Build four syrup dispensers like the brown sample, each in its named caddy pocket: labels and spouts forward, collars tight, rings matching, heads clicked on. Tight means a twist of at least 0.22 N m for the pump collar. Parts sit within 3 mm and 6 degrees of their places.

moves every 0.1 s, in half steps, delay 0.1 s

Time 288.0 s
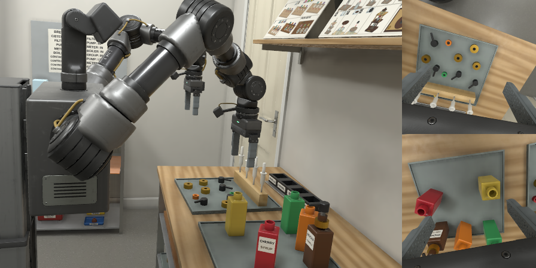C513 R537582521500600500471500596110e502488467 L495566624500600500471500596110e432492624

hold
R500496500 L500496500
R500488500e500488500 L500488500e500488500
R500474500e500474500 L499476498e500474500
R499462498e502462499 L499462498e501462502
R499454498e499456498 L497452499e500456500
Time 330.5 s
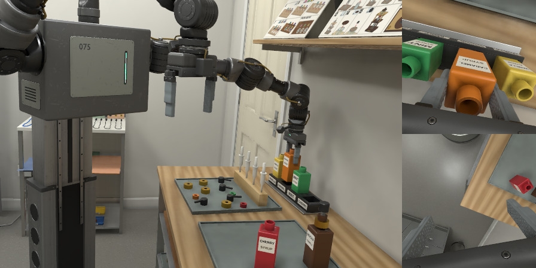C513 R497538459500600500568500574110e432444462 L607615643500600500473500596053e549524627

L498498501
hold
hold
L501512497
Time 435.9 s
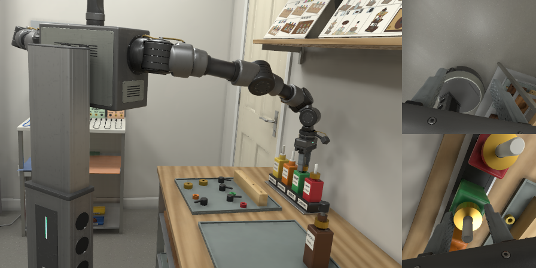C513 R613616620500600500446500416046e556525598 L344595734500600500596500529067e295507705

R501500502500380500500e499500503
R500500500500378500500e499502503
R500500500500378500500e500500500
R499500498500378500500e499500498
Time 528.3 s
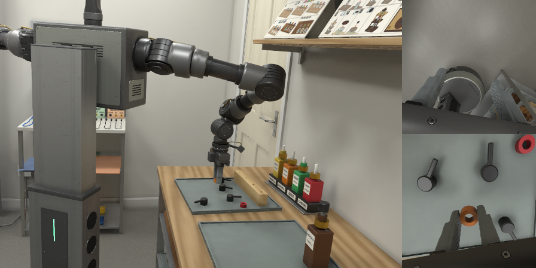C513 R529632613500600500527500404025e562526575 L316595720500600500588500547067e273507682

R612448542499534498500
R611450540499534498500
R612452542499532498500
R612452542500532500500
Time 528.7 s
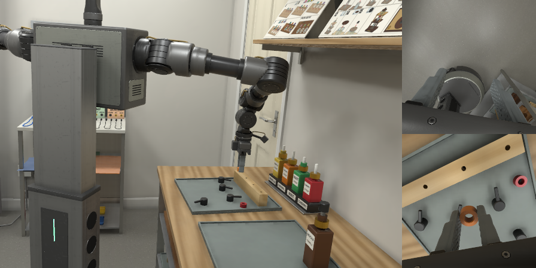C513 R553621622500600500503500400025e562520571 L316595720500600500588500547067e273507682

R612450544500532500500
R612450542499532498500
R612450542499534498500e501490552
R609452541499532498500e500486568
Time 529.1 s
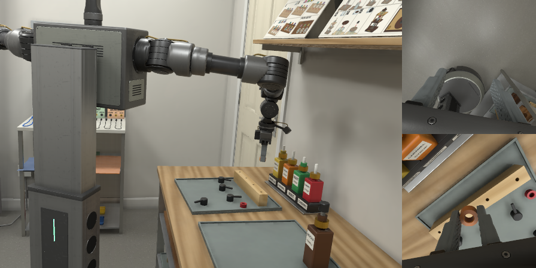C513 R576611630499600500480500402025e563518576 L316595720500600500588500547067e273507682

R609454541499532498500e498486585
R605456540499530498500e494478606
R590462534499526496500e487474608
R570468526499520496500e480480602
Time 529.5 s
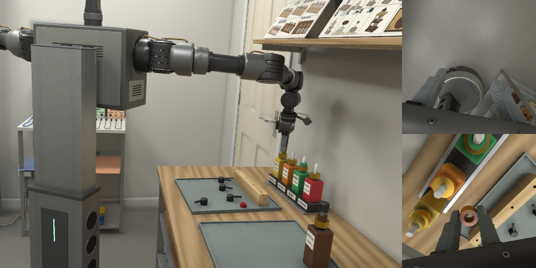C513 R598601638498600501458500409025e563515593 L316595720500600500588500547067e273507682

R541482515499512496500e483494567
R519490506e491500530
Re498496505
hold
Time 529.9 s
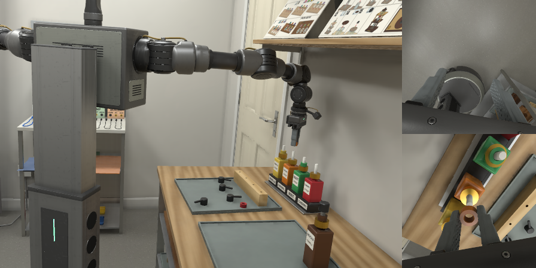C513 R608596643500600501449500414025e559513608 L316596720500600500588500547067e273507682

hold
R500520500
R500536500
R500540500
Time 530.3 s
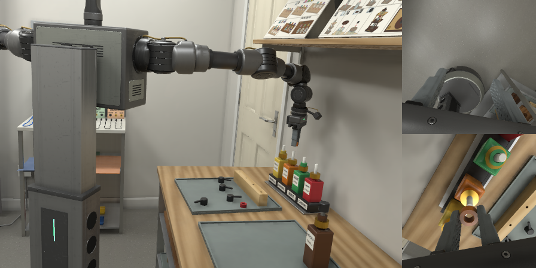C513 R608598642500600500449500414025e559513608 L316595720500600500588500547067e273507682

R500534500
R499540498
R500546500
R500540500
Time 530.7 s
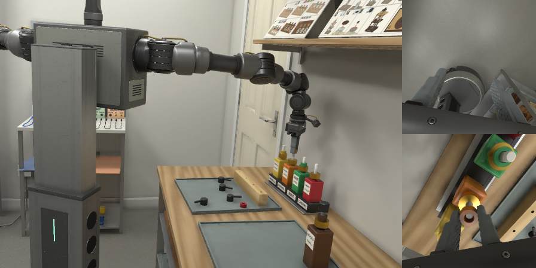C513 R608606642500600500449500414025e559518610 L316595720500600500588500547067e273507682

R501526502
R500514500
hold
hold
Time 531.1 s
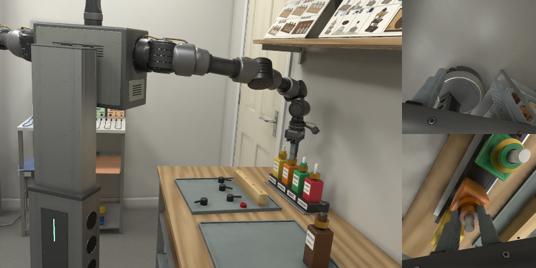C513 R608612642500600500449500414025e558522612 L316595720500600500588500547067e273507682

hold
R500502500500500500515
hold
hold
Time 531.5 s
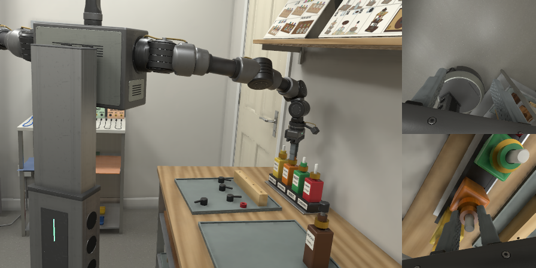C513 R608612642500600500449500414025e558522611 L316595720500600500588500547067e273507682

hold
hold
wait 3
R502498499
hold
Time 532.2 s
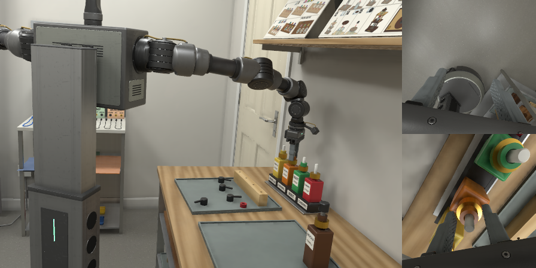C513 R608612642500600500449500414040e558522611 L316595720500600500588500547067e273507682

hold
hold
R499462498
R497426497
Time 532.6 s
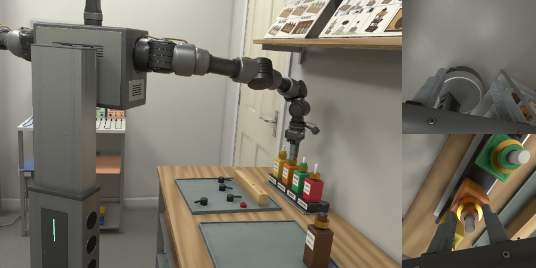C513 R608612642500600500449500414040e558522611 L316595720500600500588500547067e273507682

R484406484499506498500
R464420468496514495504e524442405
R443468446493524492500
R426524432490530491500
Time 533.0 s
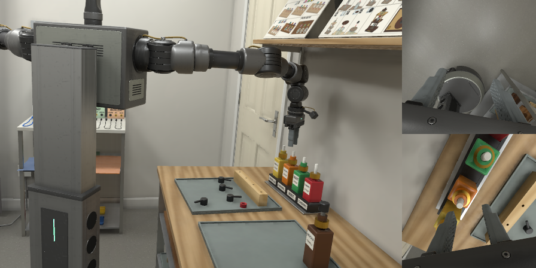C513 R603595638503600499444501417044e562511598 L316595720500600500588500547067e274506682

R416560423490534489500
R413570424490536489500
R409574421489536491500
R409574419487536494500
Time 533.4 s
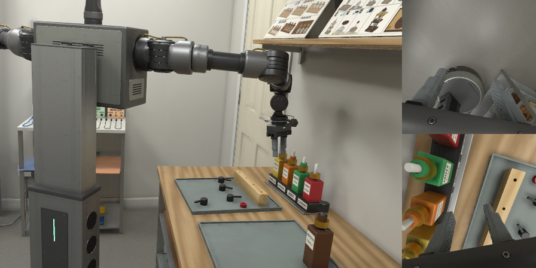C513 R589605624510599491427501431044e563513578 L316595720500600500588500547067e274506682

R409574419487536494500
R409572419487536492500
R409572419485536494500
R409570421485536494500e502520523
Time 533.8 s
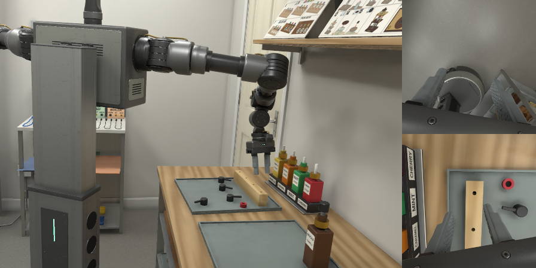C513 R567622606512597478411501455044e563517573 L316595720500600500588500547067e274506682

R421560432488530496500
R440546449490524497500
R463528466494516500500
hold
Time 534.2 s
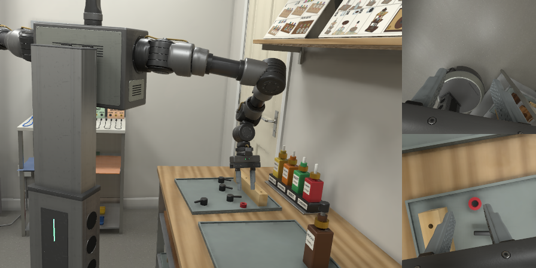C513 R553633593510594467404501473044e563522578 L316595720500600500588500547067e273507682

R497502499
hold
hold
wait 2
R501500502
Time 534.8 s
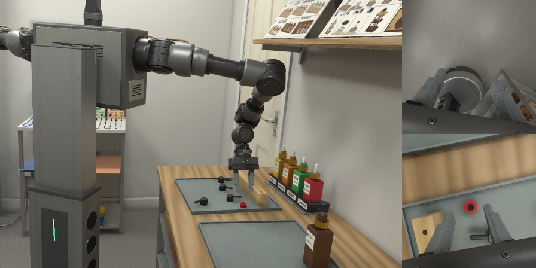C513 R552634592509594467403500475044e563523579 L316595720500600500588500547067e273507682

hold
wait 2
R502522493
R502544489
R504552486e496530512
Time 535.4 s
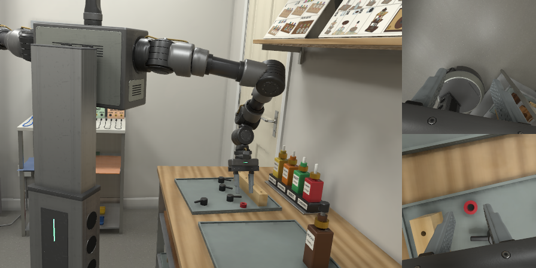C513 R552637592509594467403500475044e563524579 L316595720500600500588500547067e273507682

R503548490e495530510
R501540496
R499528498
R500514500
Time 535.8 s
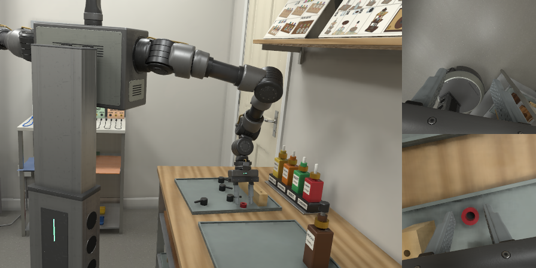C513 R552646590509594467403500475044e562529582 L316595720500600500588500547067e273507682

hold
hold
R500500500500500500460
R500500500500500500460
R500500500500500500460
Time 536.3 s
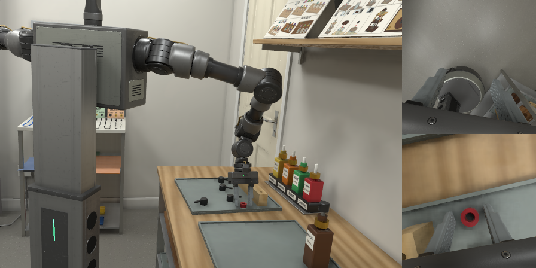C513 R552648590509594467403500475044e562530583 L316595720500600500588500547067e273507682

R500498500500500500465
hold
hold
hold
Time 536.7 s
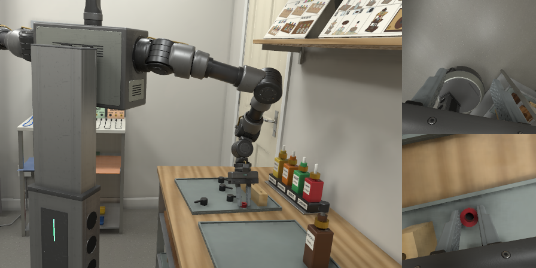C513 R552647590509594467403500475025e562530583 L316595720500600500588500547067e273507682

hold
R506466500
R518430502
R553414505
R587418508
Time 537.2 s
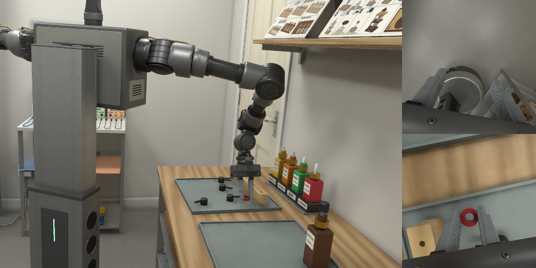C513 R555638591509594467403500475025e562526579 L316595720500600500588500547067e273507682

R607424510
R615428513
R617428513
R617426513
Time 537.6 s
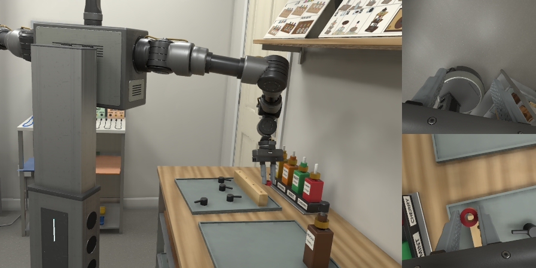C513 R577623593508594468403500475025e563519571 L316595720500600500588500547067e273507682

R617426513
R617426513
R617428513e506484561
R612430512e503482582
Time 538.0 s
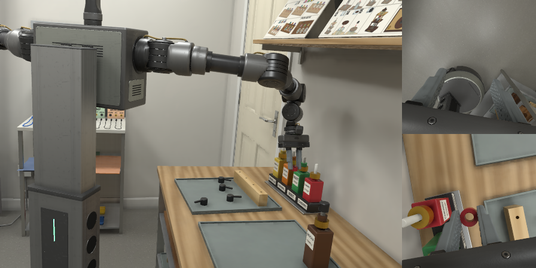C513 R598609595508594468403500475025e563517574 L316595720500600500588500547067e273507682

R598438513e500484593
R573454509e494492593
R544470506e495498565
hold
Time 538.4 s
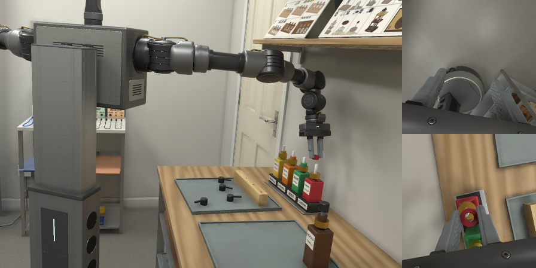C513 R619596598508594467403500475025e563514592 L316595720500600500588500547067e273506682

R504498501
hold
hold
hold
